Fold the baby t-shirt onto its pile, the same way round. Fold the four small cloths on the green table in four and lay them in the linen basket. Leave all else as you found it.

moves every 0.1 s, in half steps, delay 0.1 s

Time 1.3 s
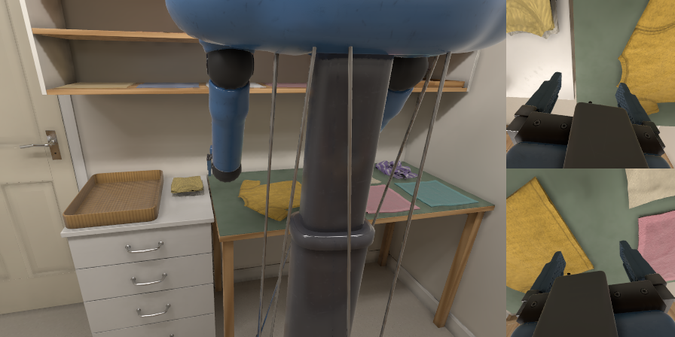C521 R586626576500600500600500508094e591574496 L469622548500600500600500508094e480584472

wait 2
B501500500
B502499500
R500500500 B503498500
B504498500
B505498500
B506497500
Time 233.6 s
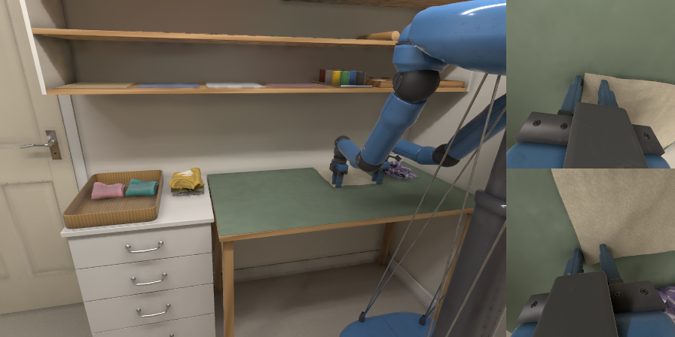C521 R672653602499600503481497598031e702589527 L614653590499600503481496598031e615589509

L500500502
R500502502500500500489 L499500504500500500496
R499502504 L499500504
R499502504500500500496 L499500504500500500496
R499502506 L499500506
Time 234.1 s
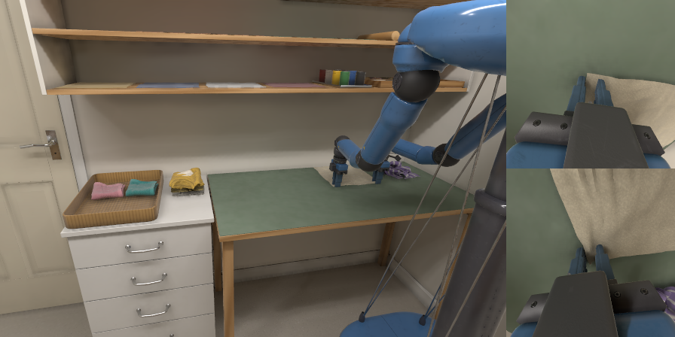C521 R672653603499600503481497598016e702588527 L614653591499600503481496598016e615588510

R501502504500500500496 L499502506500500500496
R501502506 L499502506
R499502504500500500497 L499502504500500500496
R499502506 L499502504
R499504506500500500497 L499504504500500500497
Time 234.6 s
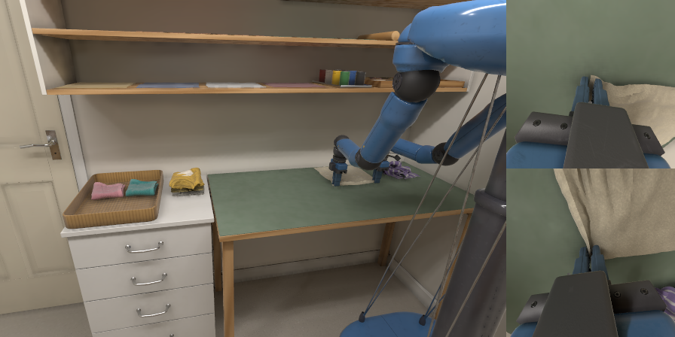C521 R672653604499600504481496598008e702588528 L614653592500600504481496598010e615587511

L499504506
R501504506 L499504506
hold
R501504506 L497504505
hold
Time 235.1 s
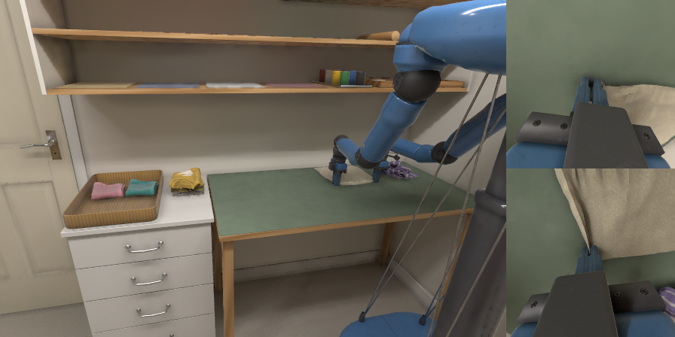C521 R671653605499600503481496598002e702587529 L614653593500600504481496598008e615586512

L499504504
R501504506500500500500
hold
hold
hold
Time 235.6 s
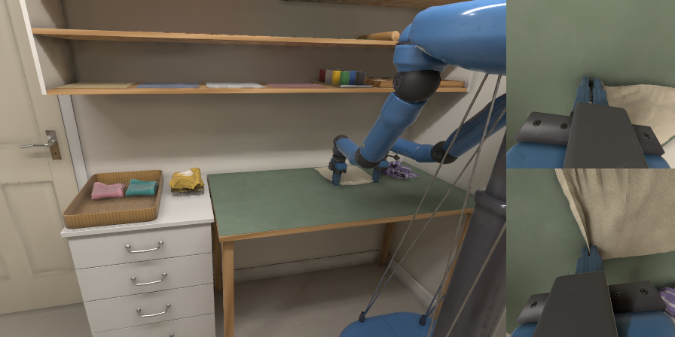C521 R671653605499600503481497598002e701586530 L614653593500600504481496598008e615586512

R501494496502500500500 L499494496500500502500
R505484489504500501500 L501486490502500502500
R506484483 L504486483504500501495
R505486479504500499500 L505486479
R505490475504500499500 L505490475502500502500
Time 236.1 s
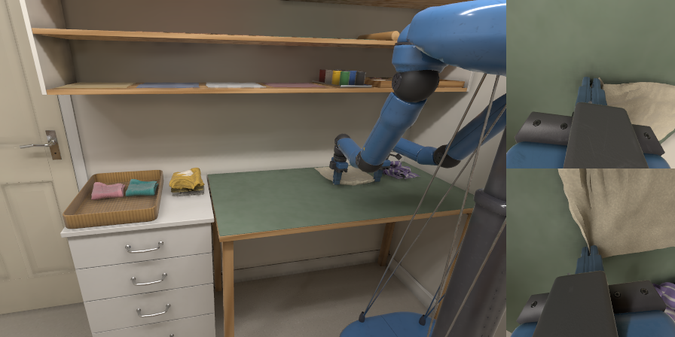C521 R672651602499600505482495598002e703589526 L614651591499600506481494598005e615589509

R505492475 L505492475504500501500
R504496473502500502500 L506496473
R504498473504500501500 L505498475502500500500
R504498483 L504498485
hold
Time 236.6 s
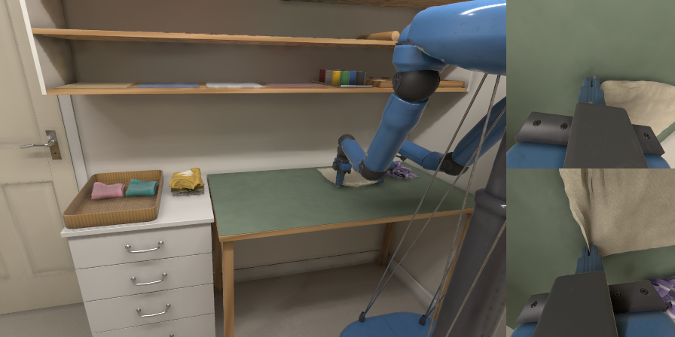C521 R673649595498600509481491598002e706595516 L615649584499600508481491598002e616594499

L500500500
hold
hold
hold
hold
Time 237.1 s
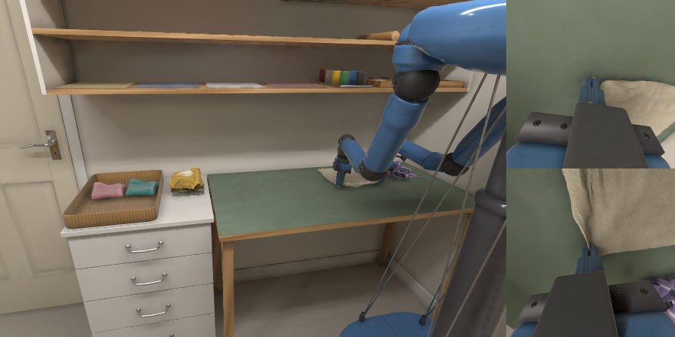C521 R673649595498600509481491598002e706595517 L615649584499600508481492598002e616594500

R504500487 L504500485
R506500473 L506500471
R508500454 L508500456
R510498444 L511498446
R512498440 L514498439
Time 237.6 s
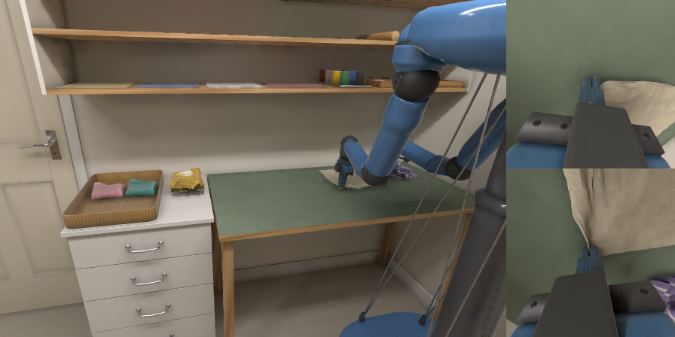C521 R675649586498600509482491598002e709598508 L617649575499600508481492598002e616598491

R514500439 L514500439
R514502439 L512502440500500500500
R512500440 L512500442
R512500442 L512500440
R512500442 L512500440
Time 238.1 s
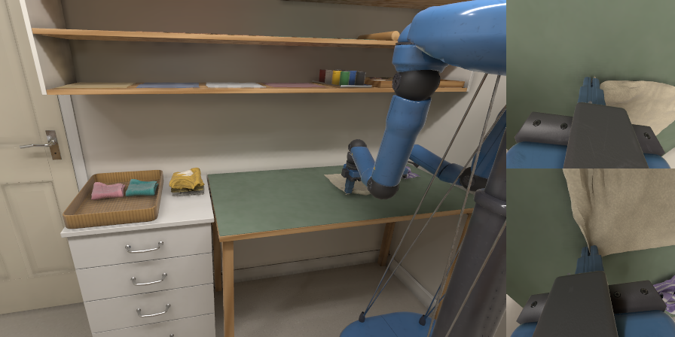C521 R678649570498600509481491598002e715602493 L620649558498600509482491598002e617602474

R512500440 L512500440
R512500440 L512500442
R512500440 L514502441
R512500440 L514502439
R512502442 L512500440
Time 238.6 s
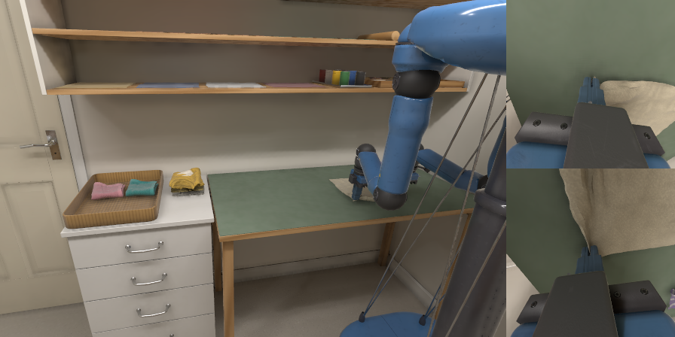C521 R681649554498600509482491598002e720603482 L623649543498600509482491598002e616603461

R512502442 L512500442
R512500442 L512502442
R512500442 L512502442
R511502446 L511502448
R510502454 L510502454
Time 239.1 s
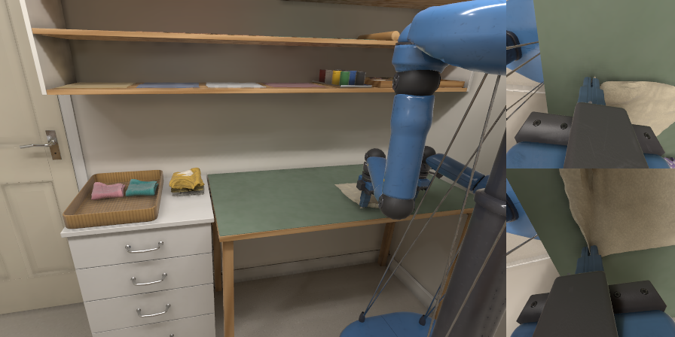C521 R684650537498600509482491598002e731602467 L627649526498600509482491598002e613602443

R507500467 L507500465
R505500477 L505500477
R503500490 L501500490
L500500498
hold
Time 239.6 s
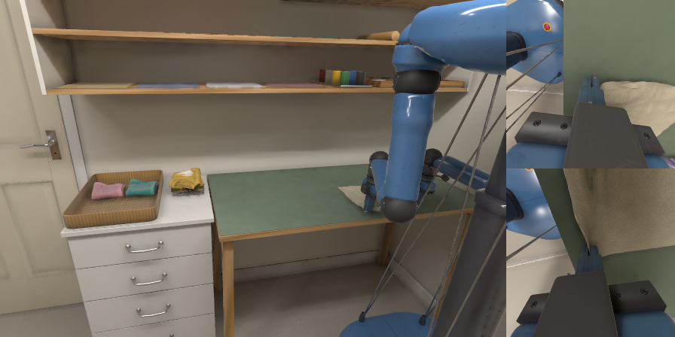C521 R686650531498600509481491598002e735601463 L628649520499600509482491598002e611601438

hold
hold
R500492502502500500500 L500490502502500502500
R499482504504500501500 L499482506504500501500
R499478508504502501500 L497478508506500501500
R499476510504502501500 L498476512506500501500
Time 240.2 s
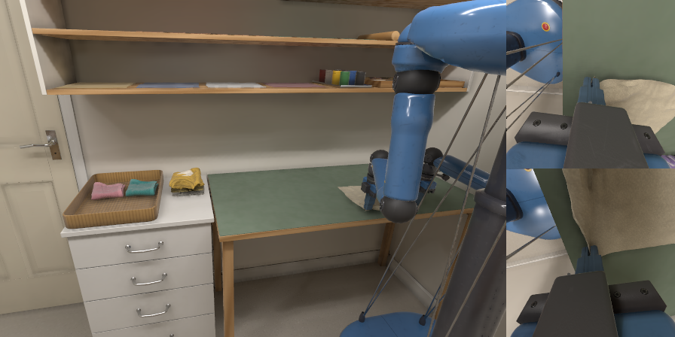C521 R685647532498599511482489598002e735601463 L627647521498599511482489598002e611601438

R498476512506500501500 L498476514504502501500
R498476514506500501500 L498476516504502501500
R496476517504500501500 L499476518506500501500
R497474521504500501500 L497476521506500501500
R497474523506500501500 L495474525504500501500
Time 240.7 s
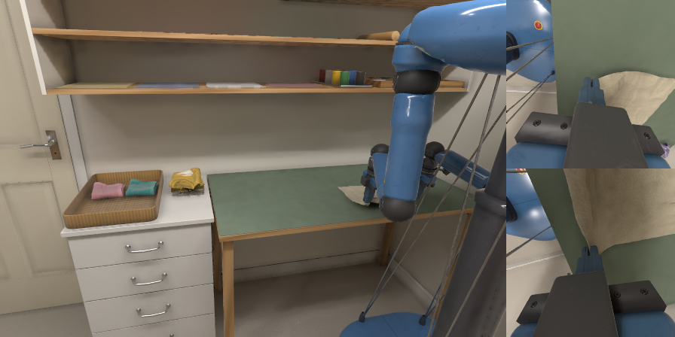C521 R685640536496599516482484597002e733601465 L627640525497599516482484597002e612602441

R497476523506502499500 L496476527504500501500
R496478527504502499500 L496478531
R494478529 L495478533
R496480531 L495478535500502500500
R495482533 L495482537
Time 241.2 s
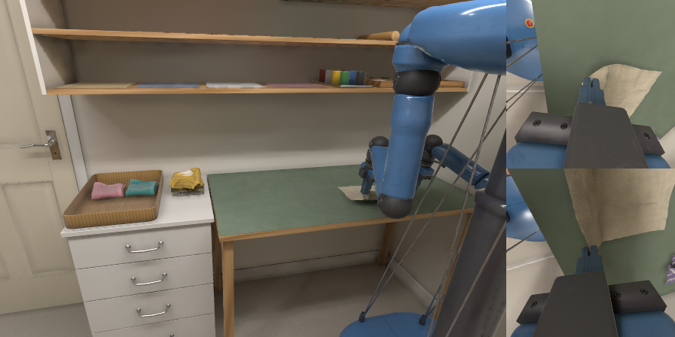C521 R684634543496598519483481597002e728603471 L626634534497598518483481597002e614603450

R495484535 L493484539
R495486537502502502500 L493486539
R495488537 L494488543
R495490539 L494490543
R494494541 L494492545502502502500
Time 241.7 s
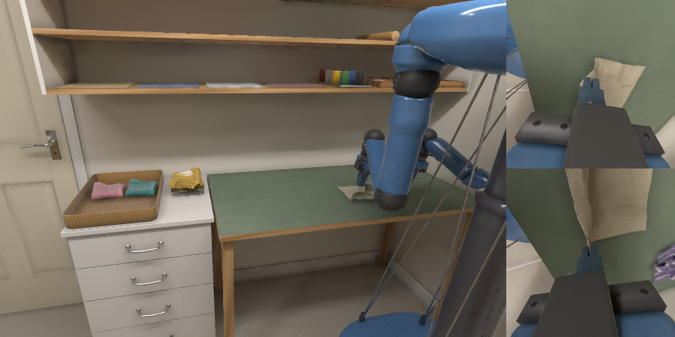C521 R683630553496598520484480597002e722603479 L624630545497598518484481597002e616603463

R494496541 L494496545
R493500539498500498500 L492500546498500498500
R493502539494500499500 L492502546492500497500
R494504541492502499500 L494504545492500499500
R495506539492502499500 L494506543492500499500
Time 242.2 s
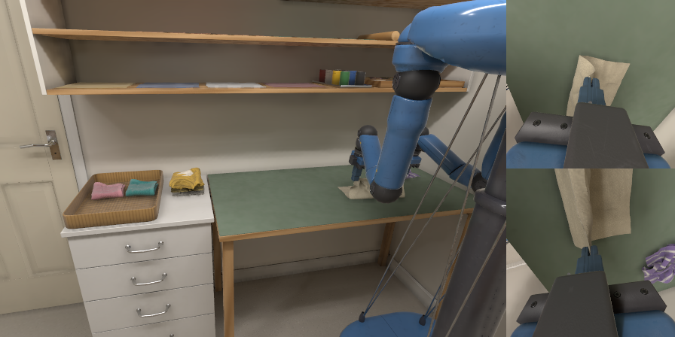C521 R681630565496599517484483597002e716603491 L623630558497599515484485598002e617602477

R497504523496500499500 L495504525
L499500506
hold
hold
hold
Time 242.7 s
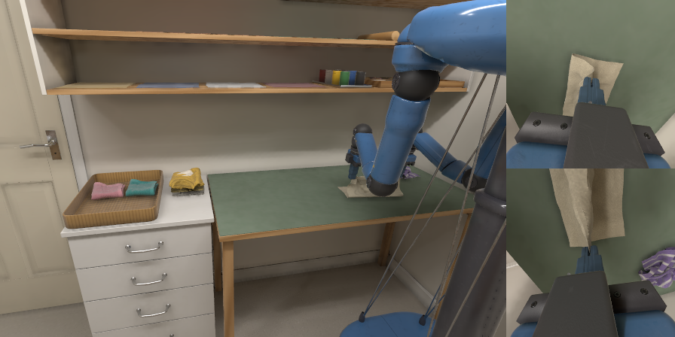C521 R681631569497599514485486598002e715602494 L622631562498599512484488598002e617601481

hold
R500502502
R498502502
hold
R500498498
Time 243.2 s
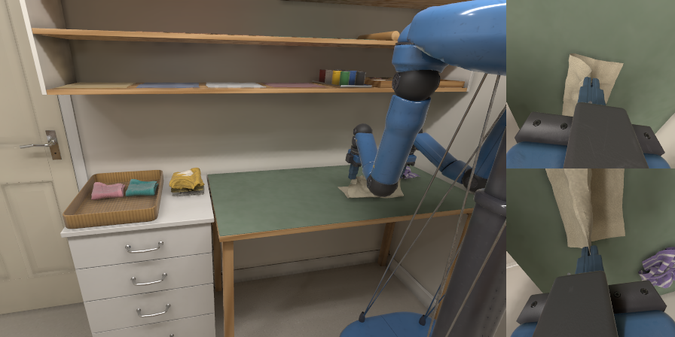C521 R680631569497599514485486598002e715602494 L622631562498599512484488598002e617601481

hold
hold
hold
R498506516496500499500 L498506516496502499500
R497512533492500499500 L495512533492502499500
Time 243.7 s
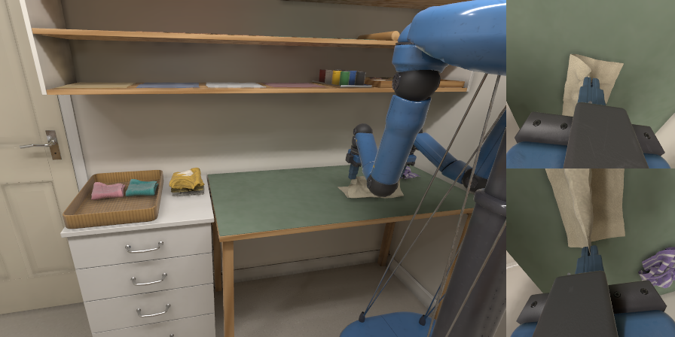C521 R680632570498599513485487598002e714602496 L622631564498599511485489598002e617600483

R495516537492502499500 L493516539492500499500
R495518535492502497500 L495518537492500497500
R495518533488500498500 L496520531490500497500
R496520529483500496500 L496520529488500498500
R498522527481500497500 L496520527485502496500
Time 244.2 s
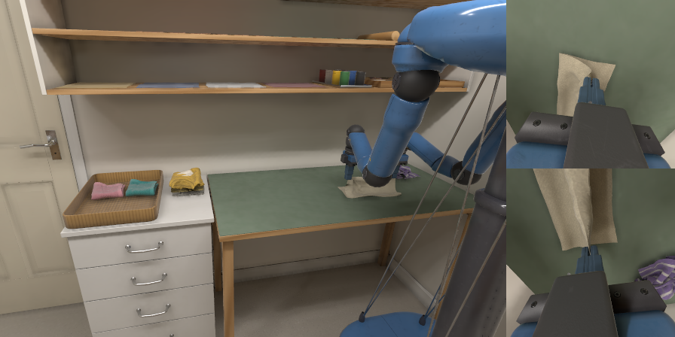C521 R679637580500600501485499599002e709598508 L621637573500600500485500599002e617596495

R497522525481500497500 L497522525485502496500
R497522523483502496500 L497522523488500498500
R497524521483502496500 L497522519488500498500
R498524516483500496500 L498522514485500496500
R498522514483500496500 L498524512485500496500
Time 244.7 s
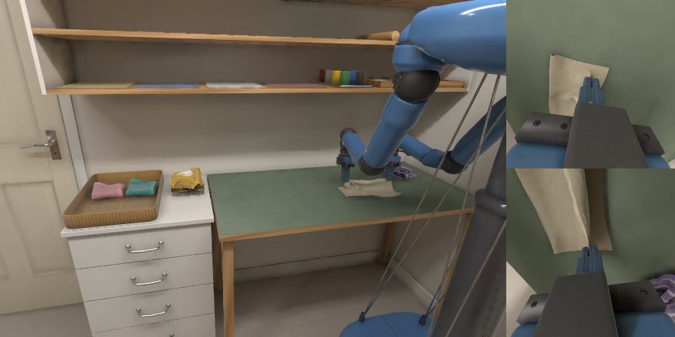C521 R679643586503599485486516598002e706594519 L620643579502599487486513598002e617591505

R498522514481500497500 L497524510486502498500
R498520512483500496500 L499520508488502498500
R499512506492502497500 L501510506
L500502500498500498500
R500498498500500500500
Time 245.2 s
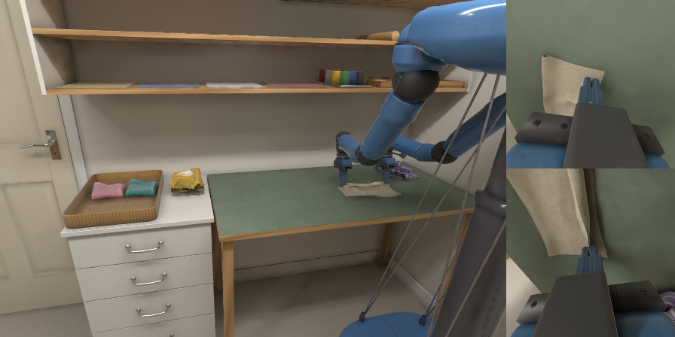C521 R678648589505596472488529595002e703587530 L620648581505597477487523596002e616584515

L500498498
hold
hold
hold
R502494498502500502500 L501492496502500502500
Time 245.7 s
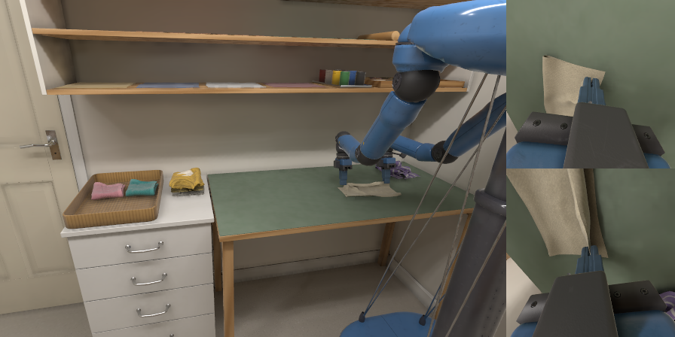C521 R678648588505596471487529595002e703586530 L620648581505597477487524596002e616584515

R501488494506500501500 L503484492506500503500
R501484490508500501500 L504478485510500503500
R502484488510500503500 L505474481512500502500
R502484488512500502500 L505474477512500502500
R502486486510500503500 L505478475512500502500
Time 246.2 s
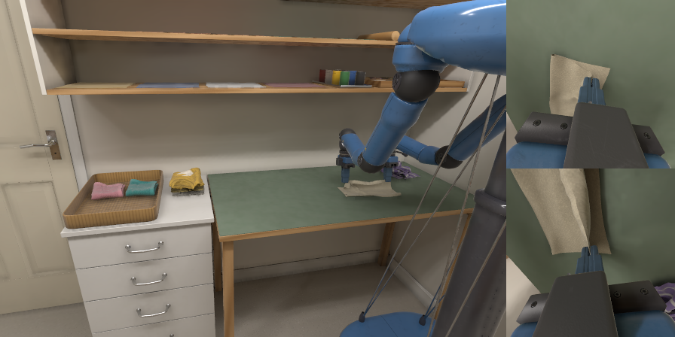C521 R679644586504598480487520597002e705591523 L621642577502599487487513598002e617591505

R502488486510500503500 L504482473510500503500
R502490486512500502500 L504484471510500503500
R504492485512500502500 L506486469510500503500
R504494483510500503500 L505490467510500503500
R504502483 L506500469
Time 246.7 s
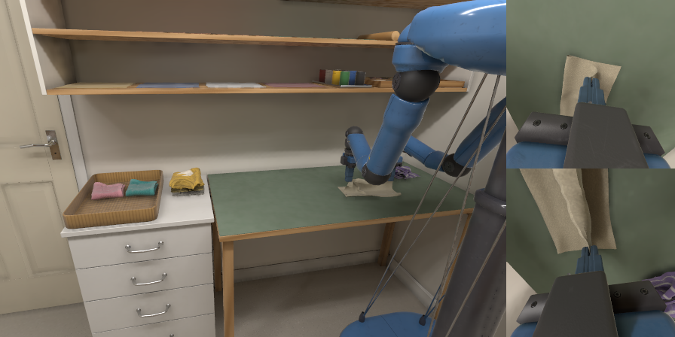C521 R679642582501600491487509599002e708596514 L622638569500600498486502599002e617597492

R504510485 L506510471500500500500
R501514494496500499500 L503518481494500499500
R499516504490500497500 L501522492490500497500
R498514512488500498500 L499522504488500498500
R498510514488500498500 L498518514488500498500
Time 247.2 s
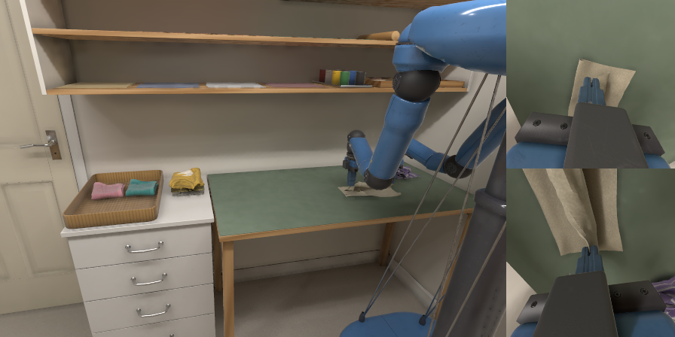C521 R679645581503599485487515598002e707595516 L622642565501600492486508599002e617598491

R498510514488500498500 L497514519488500498500
R498510514490500497500 L497512519487500496500
R500508514490500497500 L499514518487500496500
R500508512490500497500 L499514518488500498500
R498508512490500497500 L497514519488500498500
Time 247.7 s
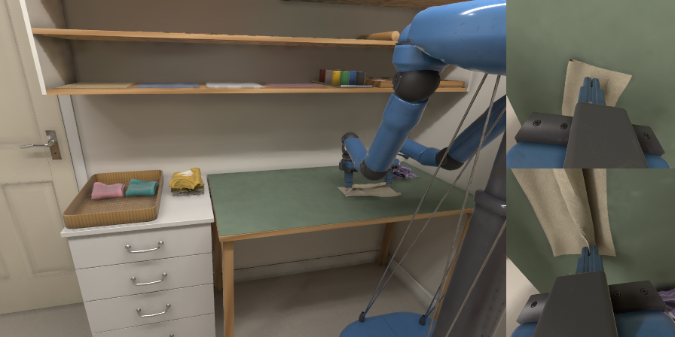C521 R679648585505597475487525596002e705591524 L622646570504598481487520597002e617594500

R498508512490500497500 L495512519488500498500
R498508512490500497500 L494510517488500498500
R497506510492500499500 L496508515490500497500
R499504506494500499500 L498506512494500499500
R501502504496500499500 L499504506496500499500
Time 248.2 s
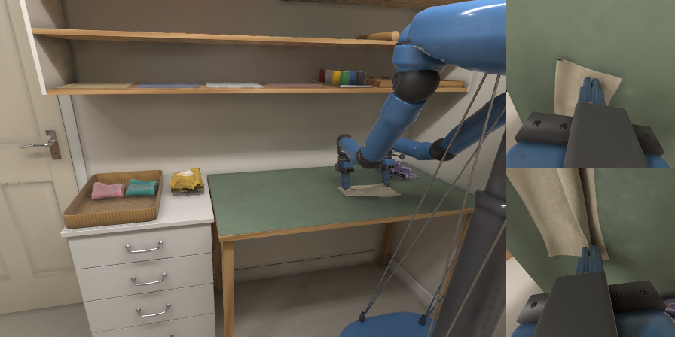C521 R678650588506594466488534593002e702585533 L621650574506595470487531594002e616586512

L500500502
hold
hold
hold
L497500508
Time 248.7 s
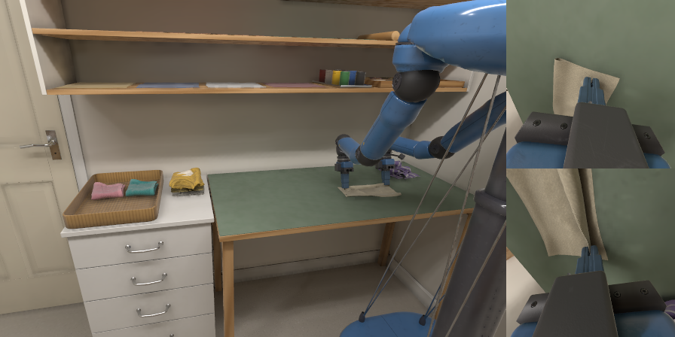C521 R679650588507593465488536593002e702583535 L621650575506595468487532594002e616585514

L495500519
L493498521
R500500500500500500510 L493498519500500500510
R500498500 L495498511
R500496500500500500518 L499496504500500500518
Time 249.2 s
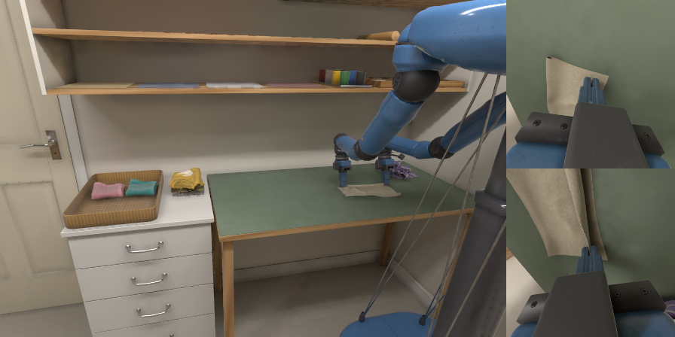C521 R679650588507593465488536593004e702583535 L619650580507595468487532594002e616580520

hold
R500496500 L500496498
hold
L500500500
R499500504508500501500 L499500506506500503500
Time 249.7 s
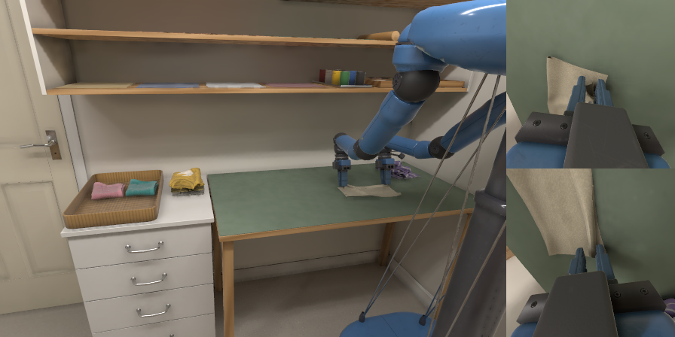C521 R679650589507593465488536593020e702583535 L619649580507595468487532594020e616580520

R499498508515500504500 L499498510515500504500
R499498510519500505500 L499498510517500504500
R498498512519500503500 L498496512517500504500
R498494514519500503500 L498494516517500504500
R497488519519500503500 L499490518517500504500
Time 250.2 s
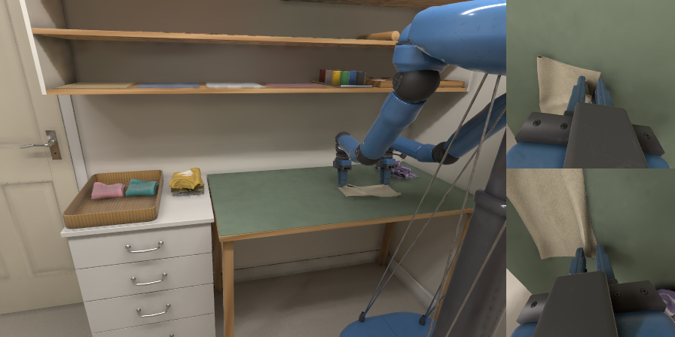C521 R678649592503598481487519597020e704588528 L619648583503598483486518597020e616585514

R497474521519500503500 L497474523517500504500
R495460525519500503500 L495458523517500504500
R497456523519500503500 L497456521517500504500
R498460516517500504500 L498462516516500502500
R499476508510500503500 L499476510
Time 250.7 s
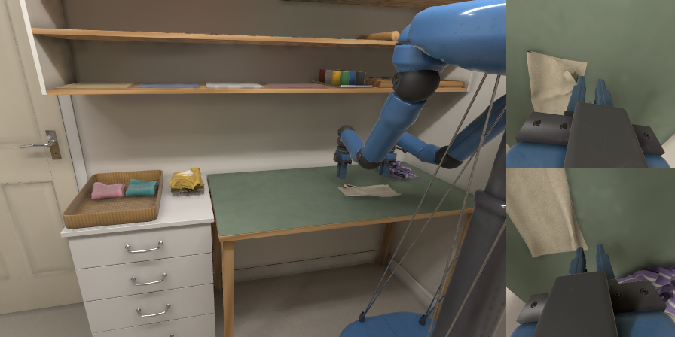C521 R677639598500600499487501599020e705591524 L618639589500600499486501599020e617587511

L498492502502500502500
hold
hold
R499500492500500500497 L501500490500500500497
R499500482500500500491 L501500476
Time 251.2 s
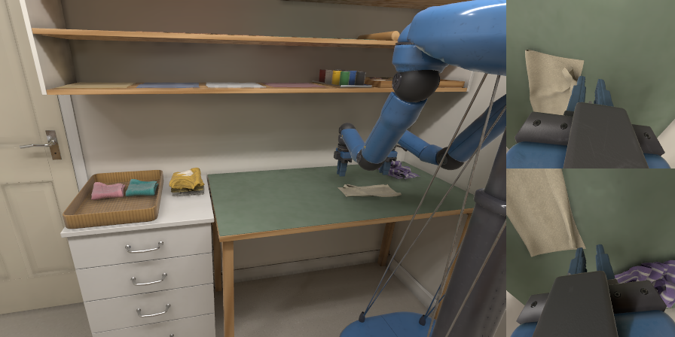C521 R677638598500600500487500599020e705591523 L618638589500600500486500599020e617588510

R500502470500498500500 L501502464
R499502464500498500488 L502504455500498500500
R501504462500498500500 L503506451500496500492
R501506464498498500500 L505508453500496500490
R501512465498496500500 L508514456
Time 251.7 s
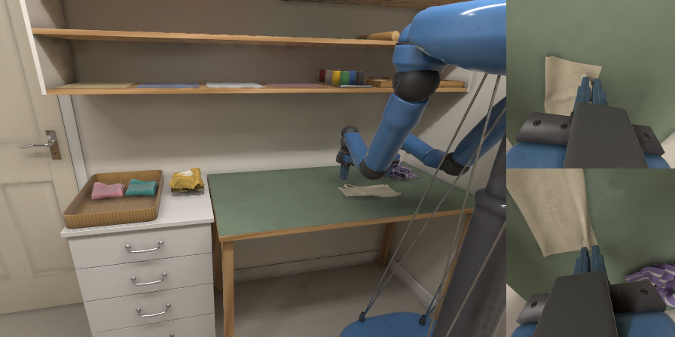C521 R677640588500600500485500599007e707595516 L619639577500600500484499599003e617594498

R501516467500496500493 L510518458498498500495
R502520471 L511518462498496500500
R503518477500498500500 L512518468
R502514484 L511516476500498500500
R500510488500498500500 L508510485
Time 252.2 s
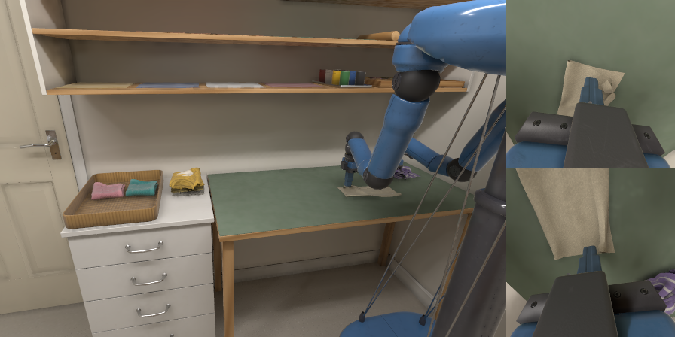C521 R677644581500600500482500598000e709598509 L621644568500600500482500598000e617598489

R501506494 L503504494
hold
R500500500
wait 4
R500498500
hold
hold
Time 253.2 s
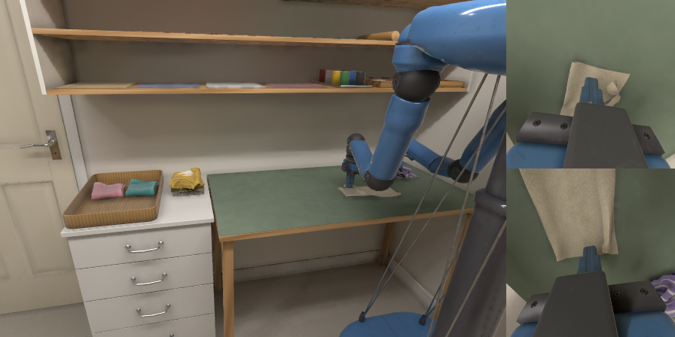C521 R677645581500600500482500598000e709598508 L622645567500600500482500598000e617599488

hold
R502506498 L504508499
R502514498 L506516501
R504520497 L507520505
R504524497 L505524509
R502522502 L504522514
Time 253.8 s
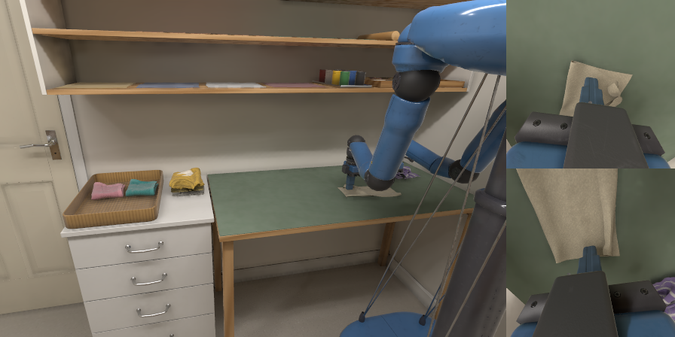C521 R678648580500600500482500598000e710599507 L623649568500600500482500598000e618598489

R499516508 L501516518
R498510516 L497510523
R497506525 L496506527
R496502527 L494502529
R496500527 L492500527
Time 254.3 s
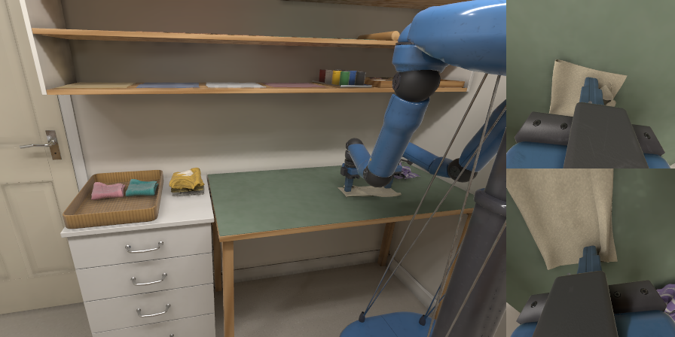C521 R678652584500600500482500598000e708597511 L623652574500600500482500598000e618596495

R496500527 L492498527
R495500525 L492498527
R493498525 L492498527
R494498527 L492500527
R494500529 L490500530
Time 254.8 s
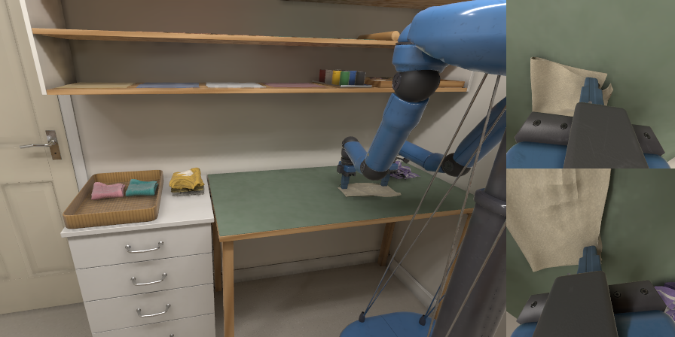C521 R676652592500600500482500598000e706594518 L620652582500600500482500598000e617592503

R496500529 L490500532
R496500527 L490500532
R495500525 L490498528
R497498519 L491498523
R498494514 L495496519
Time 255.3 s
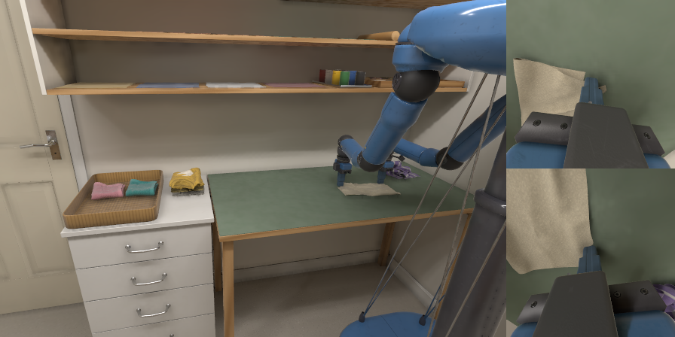C521 R675652599500600500482500598000e704590524 L618652589500600500482500598000e617588510

R498486512 L496488515
R497478510 L496478513
R499476508 L497474508
R501476504 L499474504
R500478502 L500476502
